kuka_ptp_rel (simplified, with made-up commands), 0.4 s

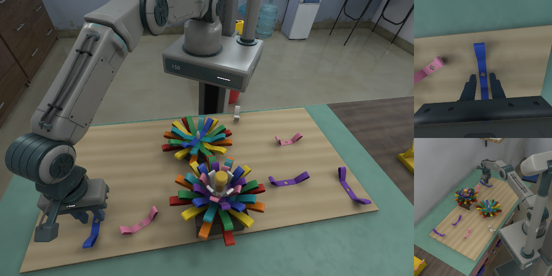R joints -1 72 1 45 -1 63 -30, 763 12 38, 0 0 -100, 52 -85 0, 26. Torso joints 592. Base. Camera 866 318 545, -64 -22 -74, -36 93 4

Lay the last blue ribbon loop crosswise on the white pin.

PTP_REL {A1 -0.02, A2 1.64, A3 0.01, A4 -0.87, A5 -0.03, A6 -0.75, A7 0.03}
